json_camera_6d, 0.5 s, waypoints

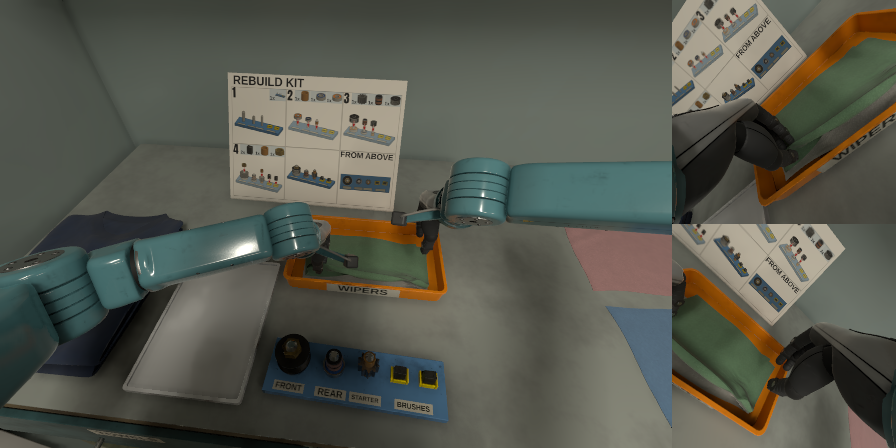R 163 28 588, 0 71 70, 12 -70 71, 25, tips 15 27 125, 21 66 126, 4 67 125. L -33 79 647, 0 72 70, -12 69 -71, 9, tips 15 -34 124, 21 -59 126, 4 -58 126. Base. Head 7 45. Camera 540, 0 -71 -70
{"right": {"position": [0.163, 0.028, 0.588], "rotation": [-0.993, -0.085, 0.081, 0.118, -0.698, 0.706], "gripper": 0.025, "thumb": [0.015, 0.027, 0.125], "index": [0.021, 0.066, 0.126], "middle": [0.004, 0.067, 0.125]}, "left": {"position": [-0.033, 0.079, 0.647], "rotation": [0.993, 0.081, -0.090, -0.121, 0.693, -0.711], "gripper": 0.009, "thumb": [0.015, -0.034, 0.124], "index": [0.021, -0.059, 0.126], "middle": [0.004, -0.058, 0.126]}, "base": [0.000, 0.000, 0.000], "head": [0.121, 0.779]}

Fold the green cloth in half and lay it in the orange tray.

{"right": {"position": [0.163, 0.028, 0.588], "rotation": [-0.993, -0.085, 0.081, 0.118, -0.698, 0.706], "gripper": 0.025, "thumb": [0.015, 0.026, 0.125], "index": [0.021, 0.067, 0.126], "middle": [0.004, 0.066, 0.125]}, "left": {"position": [-0.033, 0.079, 0.647], "rotation": [0.993, 0.081, -0.090, -0.121, 0.693, -0.711], "gripper": 0.000, "thumb": [0.015, -0.043, 0.125], "index": [0.021, -0.047, 0.124], "middle": [0.004, -0.047, 0.126]}, "base": [0.000, 0.000, 0.000], "head": [0.123, 0.779]}
